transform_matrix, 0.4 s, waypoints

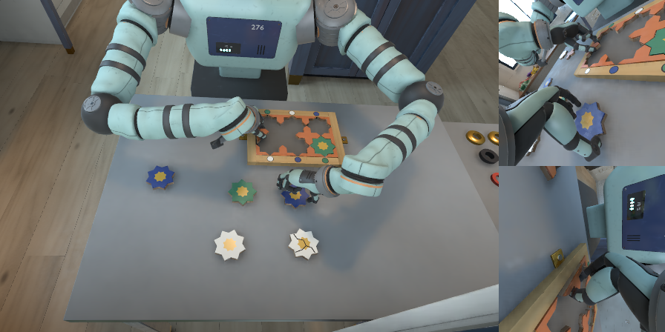R 326 61 886, -3 55 -83, -100 -4 1, 7, tips 13 26 104, 13 54 105, 6 38 53. L 508 134 874, 0 0 -100, 45 89 0, 42, tips 13 -2 99, 12 -77 100, 5 -37 62. Base. Camera 843 -25 1482, -56 7 -83, 1 100 7
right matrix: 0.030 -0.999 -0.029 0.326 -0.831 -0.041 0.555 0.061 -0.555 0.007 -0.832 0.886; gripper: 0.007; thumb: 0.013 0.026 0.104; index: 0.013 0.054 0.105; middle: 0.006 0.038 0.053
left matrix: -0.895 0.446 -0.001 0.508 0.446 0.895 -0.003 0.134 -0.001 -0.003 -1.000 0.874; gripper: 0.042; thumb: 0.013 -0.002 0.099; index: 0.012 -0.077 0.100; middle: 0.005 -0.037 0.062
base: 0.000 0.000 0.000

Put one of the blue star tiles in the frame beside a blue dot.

right matrix: 0.030 -0.999 -0.027 0.326 -0.831 -0.040 0.554 0.058 -0.555 0.006 -0.832 0.880; gripper: 0.000; thumb: 0.013 0.029 0.103; index: 0.013 0.052 0.104; middle: 0.006 0.037 0.053
left matrix: -0.895 0.446 0.000 0.508 0.446 0.895 -0.002 0.134 -0.001 -0.002 -1.000 0.867; gripper: 0.033; thumb: 0.013 -0.008 0.092; index: 0.013 -0.070 0.092
